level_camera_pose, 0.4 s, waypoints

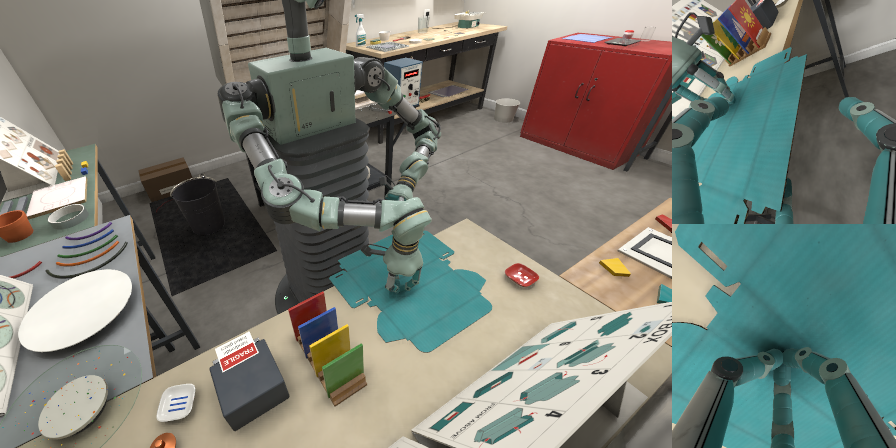R 120 672 558, -3 100 4, 71 -1 71, 0, tips 0 -9 146, 7 2 146, -6 1 146. L 116 654 785, -47 40 -79, -84 8 54, 120, tips 0 68 147, 59 -34 147, -60 -34 146. Base. Camera 1549, -4 63 78, 100 7 0
R530668389497600504571499571000t500500500i500500500m500500500 L529663446453540421416508554120t500500500i500500500m500500500 B500500500

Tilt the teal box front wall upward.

R530672390498600504571499570034t500527482i467482470m533483470 L529643441454541421416508553121t500501500i500499500m501499500 B500501500
